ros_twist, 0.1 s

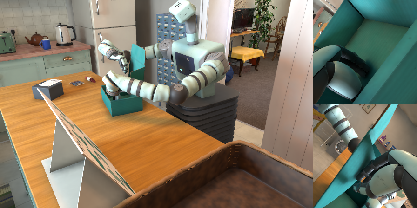R 463 -71 158, -12 50 -86, -8 86 51, 4, tips 13 31 105, 18 49 106, 3 47 105. L 567 47 15, 0 -1 -100, 29 96 0, 30, tips 13 -18 104, 17 -62 105, 3 -60 105. Base. Camera 912 1093 522, -44 -80 -41, -88 48 -1

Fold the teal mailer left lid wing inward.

right_twist: {linear: {x: 0.066, y: -0.120, z: 0.003}, angular: {x: -0.08, y: -0.23, z: -0.57}}
right_gripper: {position: 0.005}
right_thumb: {thumb_x: 0.000, thumb_y: 0.000, thumb_z: 0.000}
right_index: {index_x: 0.000, index_y: 0.000, index_z: 0.000}
right_middle: {middle_x: 0.000, middle_y: 0.000, middle_z: 0.000}
left_twist: {linear: {x: 0.000, y: 0.000, z: 0.000}, angular: {x: 0.00, y: 0.00, z: 0.00}}
left_gripper: {position: 0.030}
left_thumb: {thumb_x: -0.008, thumb_y: -0.016, thumb_z: -0.006}
left_index: {index_x: 0.010, index_y: 0.026, index_z: 0.000}
left_middle: {middle_x: 0.000, middle_y: 0.000, middle_z: 0.000}
cmd_vel: {linear: {x: 0.000, y: 0.000}, angular: {z: 0.00}}
